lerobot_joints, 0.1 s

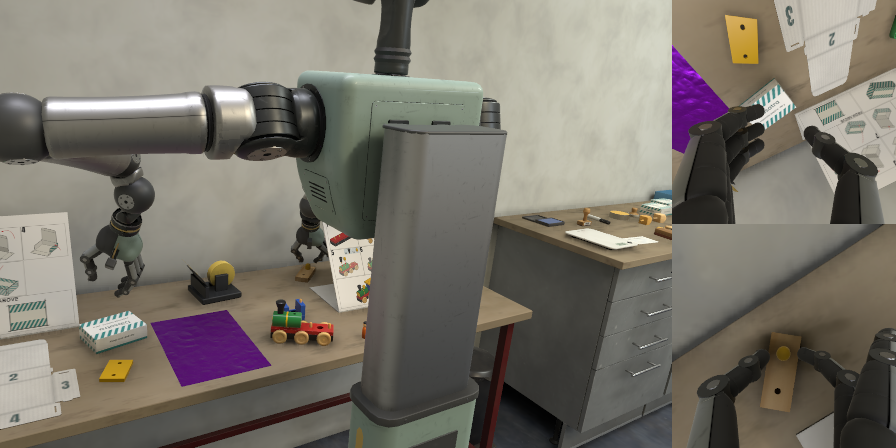R joints 76 9 -123 39 -47 -7 -111, 743 -225 54, 37 -20 -91, -48 -88 0, 31, tips 0 -26 145, 23 100 132, 0 23 146, -23 102 130. L joints 61 87 -81 128 -63 -37 11, 425 443 197, 38 20 -90, 34 88 34, 45, tips 0 32 144, 23 -31 146, 0 -30 146, -23 -30 146. Torso joints 867. Base. Camera -735 571 669, 82 -50 -28, -50 -86 7
{"right_j1.pos": 76.1, "right_j2.pos": 8.6, "right_j3.pos": -122.6, "right_j4.pos": 38.9, "right_j5.pos": -47.2, "right_j6.pos": -6.8, "right_j7.pos": -111.5, "right_grip.pos": 25, "right_thumb_x.pos": 0.0, "right_thumb_y.pos": -25.8, "right_thumb_z.pos": 144.6, "right_index_x.pos": 23.0, "right_index_y.pos": 99.9, "right_index_z.pos": 131.7, "right_middle_x.pos": 0.0, "right_middle_y.pos": 23.3, "right_middle_z.pos": 145.8, "right_ring_x.pos": -23.0, "right_ring_y.pos": 102.0, "right_ring_z.pos": 129.5, "left_j1.pos": 61.0, "left_j2.pos": 87.0, "left_j3.pos": -81.3, "left_j4.pos": 128.5, "left_j5.pos": -63.0, "left_j6.pos": -36.8, "left_j7.pos": 10.6, "left_grip.pos": 36, "left_thumb_x.pos": 0.0, "left_thumb_y.pos": 32.5, "left_thumb_z.pos": 144.3, "left_index_x.pos": 23.0, "left_index_y.pos": -30.6, "left_index_z.pos": 146.5, "left_middle_x.pos": 0.0, "left_middle_y.pos": -30.4, "left_middle_z.pos": 146.4, "left_ring_x.pos": -23.0, "left_ring_y.pos": -30.4, "left_ring_z.pos": 146.2, "t1.pos": 867.0, "forward.pos": 0.0, "left.pos": 0.0, "turn_left.pos": 0.0}

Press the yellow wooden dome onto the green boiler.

{"right_j1.pos": 74.3, "right_j2.pos": 7.3, "right_j3.pos": -123.1, "right_j4.pos": 35.9, "right_j5.pos": -46.0, "right_j6.pos": -6.1, "right_j7.pos": -112.2, "right_grip.pos": 25, "right_thumb_x.pos": 0.0, "right_thumb_y.pos": -26.8, "right_thumb_z.pos": 144.6, "right_index_x.pos": 23.0, "right_index_y.pos": 102.6, "right_index_z.pos": 129.2, "right_middle_x.pos": 0.0, "right_middle_y.pos": 24.3, "right_middle_z.pos": 146.8, "right_ring_x.pos": -23.0, "right_ring_y.pos": 103.0, "right_ring_z.pos": 129.5, "left_j1.pos": 61.0, "left_j2.pos": 87.0, "left_j3.pos": -81.3, "left_j4.pos": 128.5, "left_j5.pos": -63.0, "left_j6.pos": -36.9, "left_j7.pos": 10.6, "left_grip.pos": 36, "left_thumb_x.pos": 0.0, "left_thumb_y.pos": 33.1, "left_thumb_z.pos": 144.2, "left_index_x.pos": 23.0, "left_index_y.pos": -30.7, "left_index_z.pos": 146.4, "left_middle_x.pos": 0.0, "left_middle_y.pos": -30.6, "left_middle_z.pos": 146.4, "left_ring_x.pos": -23.0, "left_ring_y.pos": -30.1, "left_ring_z.pos": 146.1, "t1.pos": 867.1, "forward.pos": 0.1, "left.pos": 0.0, "turn_left.pos": 0.0}
